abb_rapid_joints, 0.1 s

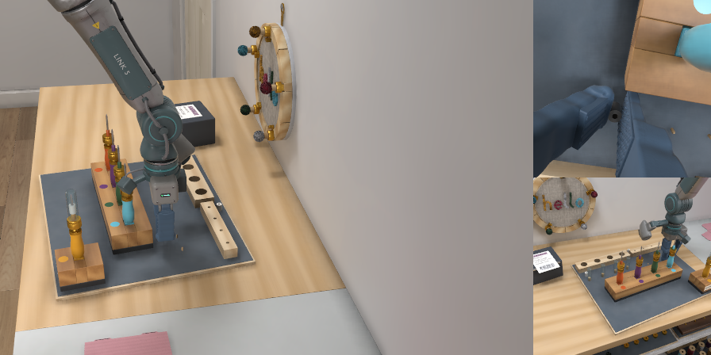R joints -12 50 103 0 27 4, 566 117 41, 0 0 -100, -14 99 0, 10. Torso joints 249. Base. Camera 625 -1000 822, 11 86 -51, 99 -10 4
MoveAbsJ [-12.2,49.9,102.8,0.3,26.8,3.9], vmax, fine, tool0;
g_MoveTo 9.9;
Set_torso [248.8];
Set_base [0.0,0.0,0.0];

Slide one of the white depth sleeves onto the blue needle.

MoveAbsJ [-12.3,45.0,103.9,0.3,30.8,3.9], vmax, fine, tool0;
g_MoveTo 0.4;
Set_base [0.2,0.0,0.0];
